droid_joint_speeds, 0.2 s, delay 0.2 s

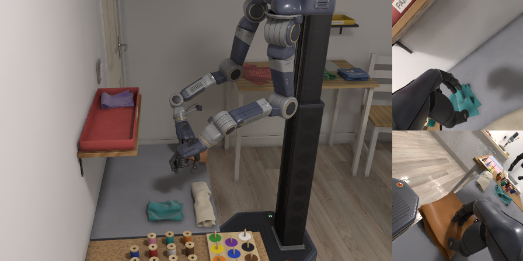R joints 6 22 -31 45 54 -69 -106, 392 -33 18, -1 2 -100, -29 96 2, 32, tips 15 23 124, 24 70 125, 6 70 125, -10 41 66, -22 39 59. L joints 43 -6 -10 94 29 -52 -44, 435 327 143, 14 0 -99, -99 1 -14, 43, tips 15 -18 124, 24 -76 126, 7 -76 126, -10 -40 66, -21 -39 60. Torso joints 760. Base. Camera 515 1616 942, -8 -89 -44, -100 9 0

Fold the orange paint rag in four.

[0.08, -0.06, -0.01, 0.24, -0.09, -0.13, 0.11, 0.64, 0.000, 0.000, 0.000, 0.000, 0.000, 0.000, 0.000, 0.000, 0.000, 0.000, 0.000, 0.000, 0.000, 0.000, 0.000, 0.00, 0.00, 0.00, 0.00, 0.00, 0.00, -0.01, 0.55, 0.000, 0.000, 0.000, 0.000, 0.000, 0.000, 0.000, 0.000, 0.000, 0.000, 0.000, 0.000, 0.000, 0.000, 0.000, 0.000, 0.000, 0.000, 0.00]
